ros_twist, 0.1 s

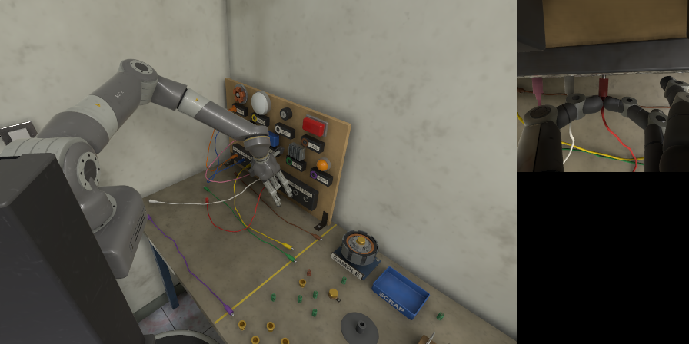R 546 -440 90, 29 -21 -93, -83 -54 -14, 0, tips 0 -13 158, 30 95 176, 0 10 161, -30 95 176. Base. Camera -367 -329 798, 82 -6 -58, -7 -100 0

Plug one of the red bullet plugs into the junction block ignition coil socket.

twist: {linear: {x: 0.008, y: -0.018, z: -0.004}, angular: {x: 0.00, y: 0.00, z: 0.00}}
gripper: {position: 0.000}
thumb: {thumb_x: 0.000, thumb_y: 0.000, thumb_z: 0.000}
index: {index_x: 0.000, index_y: 0.000, index_z: 0.000}
middle: {middle_x: 0.000, middle_y: 0.000, middle_z: 0.000}
ring: {ring_x: 0.000, ring_y: 0.000, ring_z: 0.000}
cmd_vel: {linear: {x: 0.000, y: 0.000}, angular: {z: 0.00}}
